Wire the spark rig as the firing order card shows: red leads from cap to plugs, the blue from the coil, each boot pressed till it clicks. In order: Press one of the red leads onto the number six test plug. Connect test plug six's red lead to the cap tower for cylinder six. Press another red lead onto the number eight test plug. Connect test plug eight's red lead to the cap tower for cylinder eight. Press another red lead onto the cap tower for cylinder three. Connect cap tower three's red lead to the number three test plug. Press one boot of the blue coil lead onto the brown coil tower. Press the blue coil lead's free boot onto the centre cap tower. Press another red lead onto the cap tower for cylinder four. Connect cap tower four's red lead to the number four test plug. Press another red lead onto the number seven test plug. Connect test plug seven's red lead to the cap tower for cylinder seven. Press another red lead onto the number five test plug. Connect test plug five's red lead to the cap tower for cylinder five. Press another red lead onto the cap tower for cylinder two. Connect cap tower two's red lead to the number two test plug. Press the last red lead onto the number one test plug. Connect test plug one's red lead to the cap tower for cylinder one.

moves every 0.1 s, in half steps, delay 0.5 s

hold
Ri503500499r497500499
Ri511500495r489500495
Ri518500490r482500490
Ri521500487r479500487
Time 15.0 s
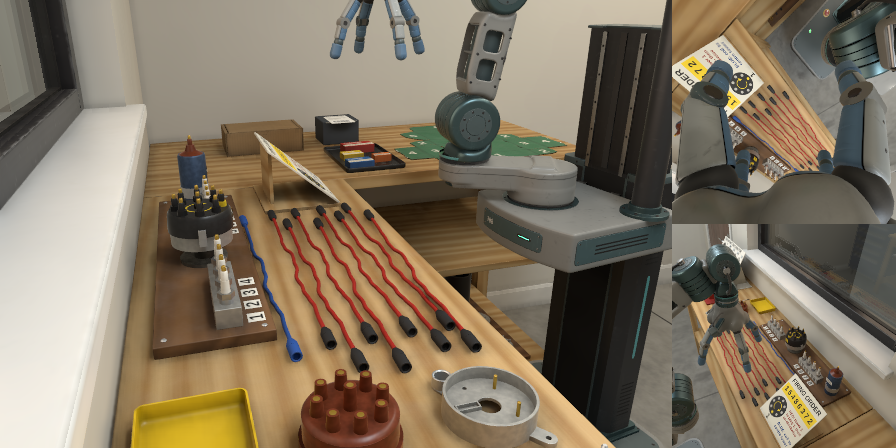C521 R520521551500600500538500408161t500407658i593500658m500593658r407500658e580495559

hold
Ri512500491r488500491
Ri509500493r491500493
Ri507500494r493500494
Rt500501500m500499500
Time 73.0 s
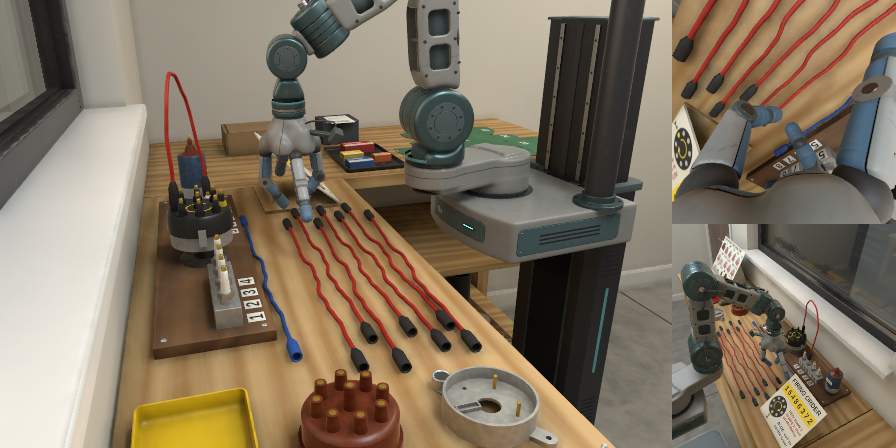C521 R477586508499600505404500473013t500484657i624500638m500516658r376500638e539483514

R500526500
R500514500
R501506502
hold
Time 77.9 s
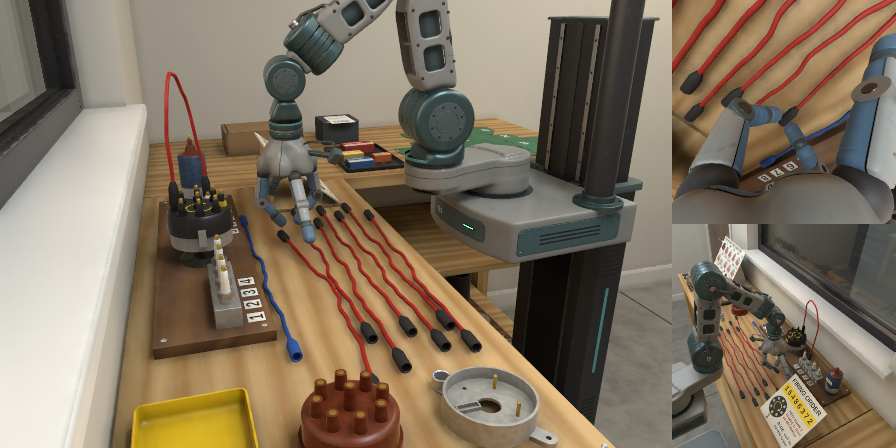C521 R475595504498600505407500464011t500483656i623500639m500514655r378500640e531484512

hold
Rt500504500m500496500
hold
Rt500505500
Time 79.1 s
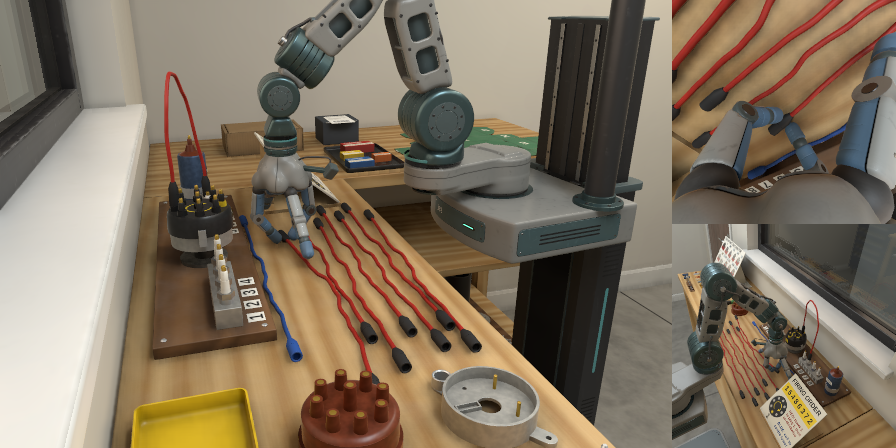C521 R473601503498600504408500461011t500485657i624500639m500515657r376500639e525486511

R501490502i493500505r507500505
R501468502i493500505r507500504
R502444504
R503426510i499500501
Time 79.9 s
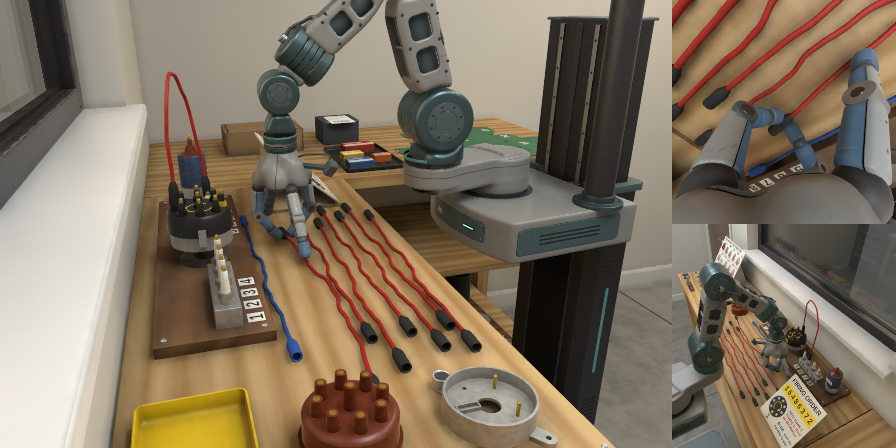C521 R473598503499600504408500461009t500486656i608500651m500514656r393500652e527485511

R507446543492554521500
R506452537492556520500e566512486
R507454534492556520500
R507456532492554520500
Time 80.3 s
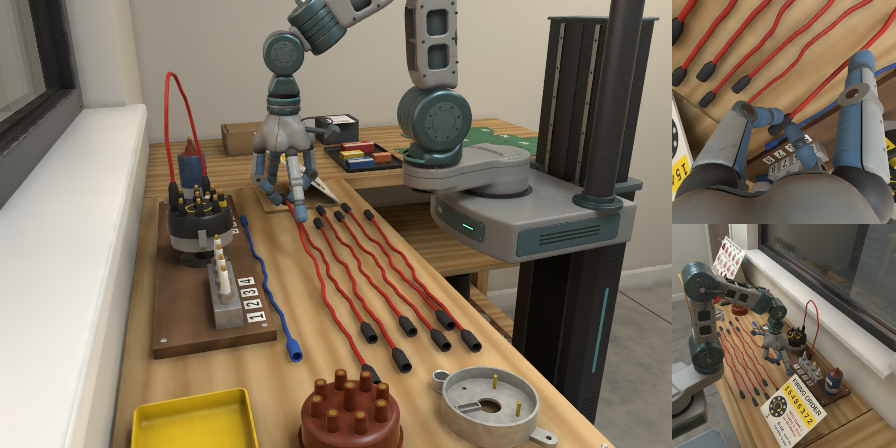C521 R474582508494600503405495470009t500486656i608500651m500514656r398500654e541483516

R505458533492554520500
R504460531490554520500
R505462529488554521500
R505462529488552521500
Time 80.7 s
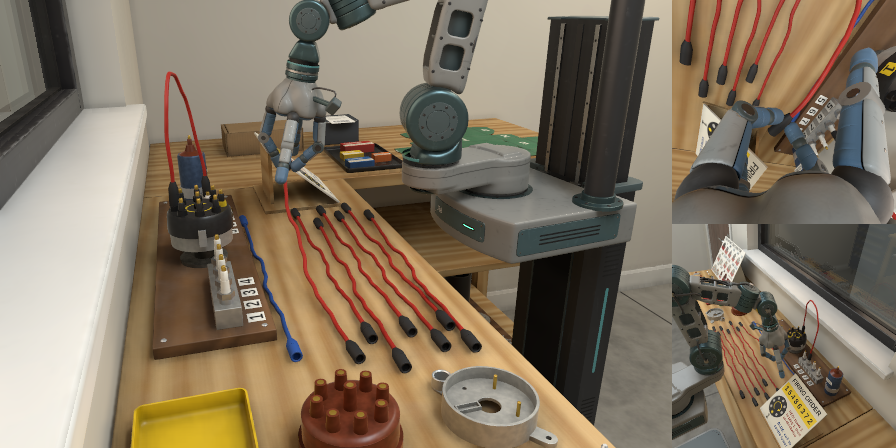C521 R475569518479598502403478510009t500486656i609500650m500514656r401500656e558485516

R505462529488552521500
R505462529487552524500
R505462529485552525500
R505460529485552525500
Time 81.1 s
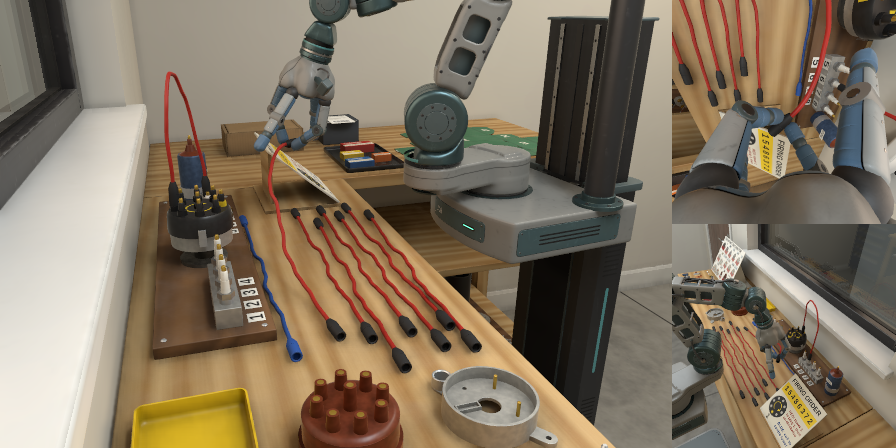C521 R476560525466594506419467548009t500486656i609500650m500514656r401500656e569488512

R503460530486550527500
R501458530485548529500
R486464522482546533500
R460476510478540537500
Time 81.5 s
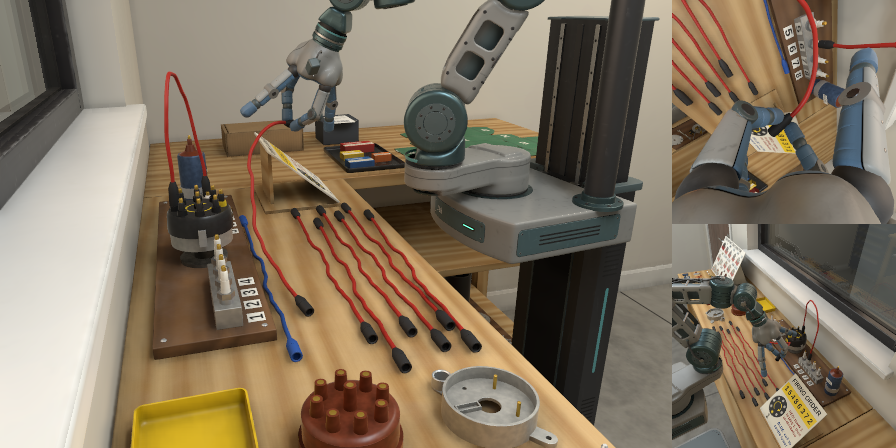C521 R477551531454588513450462578009t500486656i609500650m500514656r401500656e577493509

R445496491475532541500
R440516477475524541500
R446524470478514537500
R454526473485506529500e481482484
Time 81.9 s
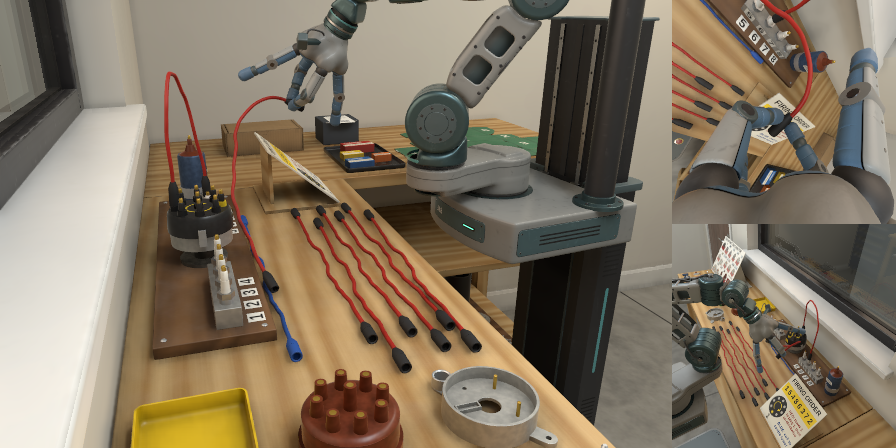C521 R477542538444580523490466594009t500486656i609500650m500514656r401500656e583496505

R459526480489502523500e467468454
R459528480491500518500e451460457
R449540482493500514500e431460484
R439550487496500511500e412464506
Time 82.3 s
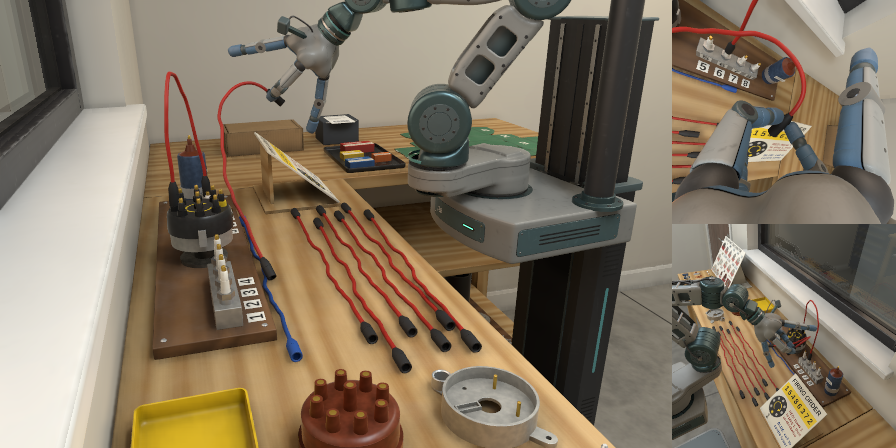C521 R467540537430566526521485597009t500486656i609500650m500514656r401500656e583495507

R437556493e404474513
R440554495e404484513
R444554498e409496513
R445554497
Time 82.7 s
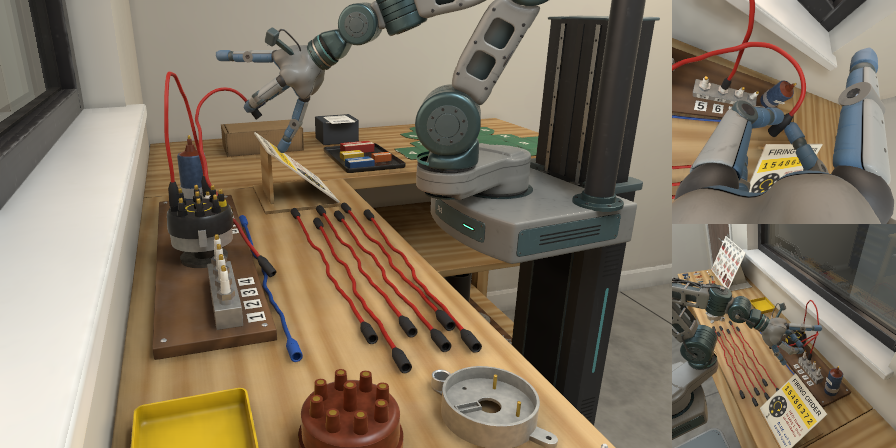C521 R457545533420555523526499596009t500486656i609500650m500514656r401500656e576489501

R448552498
R453546498
R462538498
R472528498
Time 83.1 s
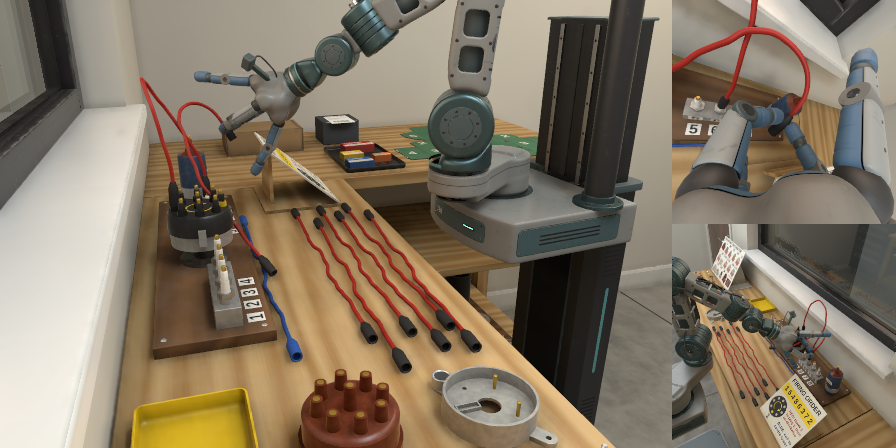C521 R446555531417552522527502596009t500486656i609500650m500514656r401500656e557483503

R487514500
hold
hold
hold
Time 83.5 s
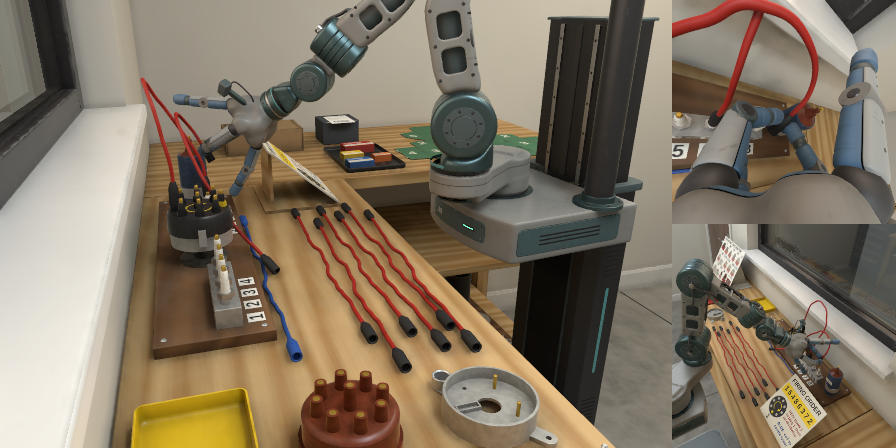C521 R434565531417552522527501596009t500486656i609500650m500514656r401500656e540485506

hold
hold
hold
R501508502498500501500
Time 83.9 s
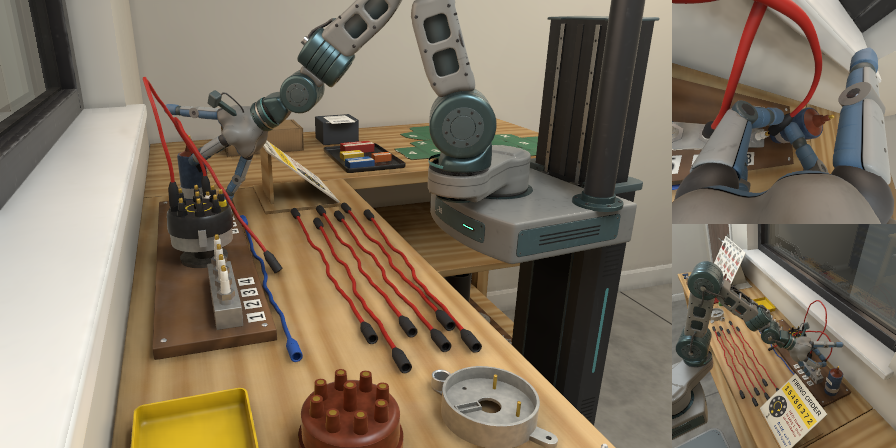C521 R429570531417552522526501596009t500486656i609500650m500514656r401500656e534486507

R503514501496502502500
R503518501
R502516499498500501500
R500514500
R500512500
R500510500
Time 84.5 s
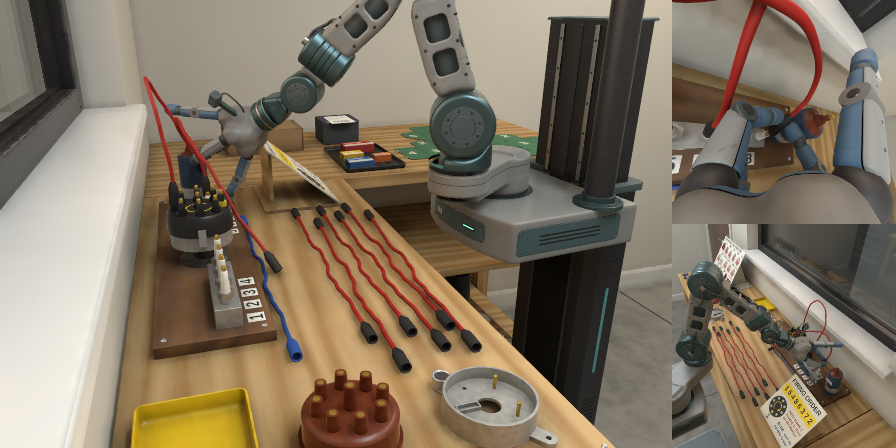C521 R429571531417551522526502596009t500486656i609500650m500514656r401500656e534486507

R500510500500500496500
R498508501496500478500
R496506502490500456500
R494504501485500441500
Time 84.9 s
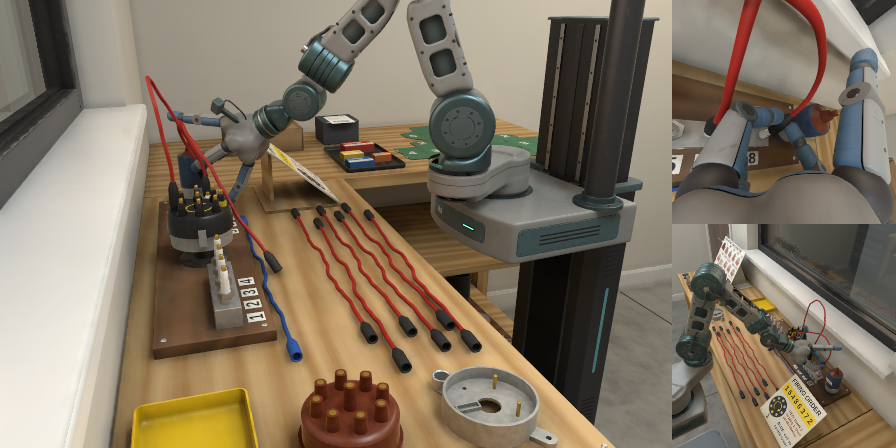C521 R430574531417551521527504596009t500486656i609500650m500514656r401500656e531487508

R494502501482500435500
R496502502487500444500
R498504501492500464500
R504504498498500496500
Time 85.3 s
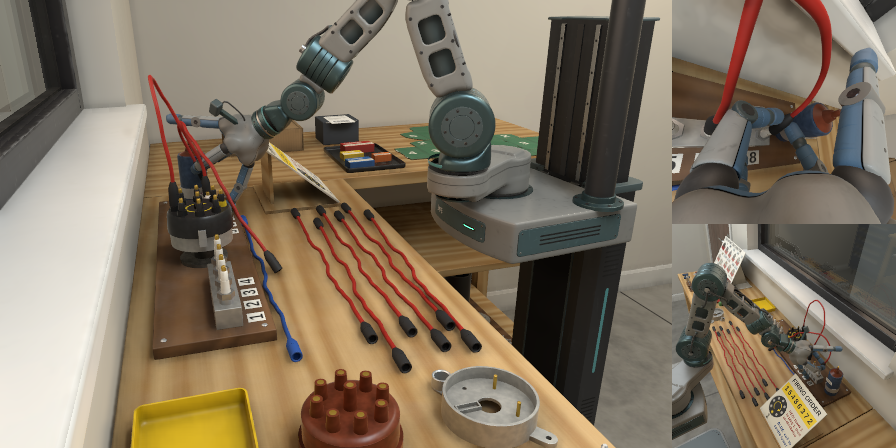C521 R430575531420556521527503596009t500487656i609500650m500514656r401500656e531487508

R510506497506500526500
R516508497513500549500
R518508496516500561500
R518508496513500551500
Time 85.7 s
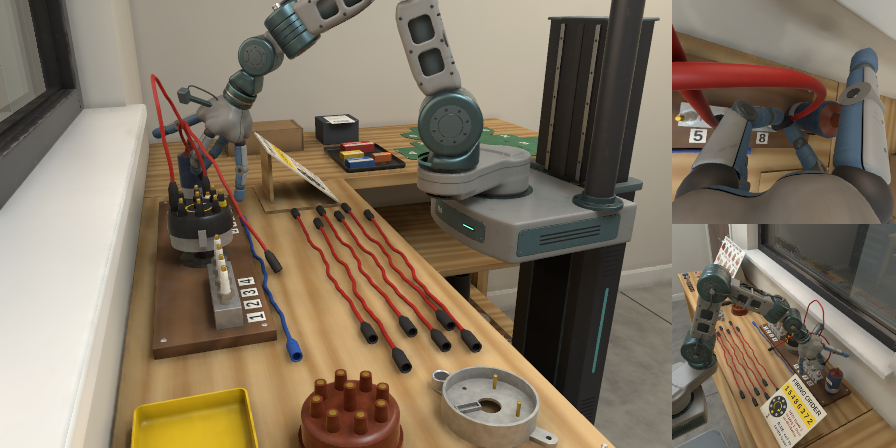C521 R429575531449585513528502596009t500487656i609500650m500515656r401500656e526487512

R512508497510500535500
R506512499504500518500
R504514498
R502512499
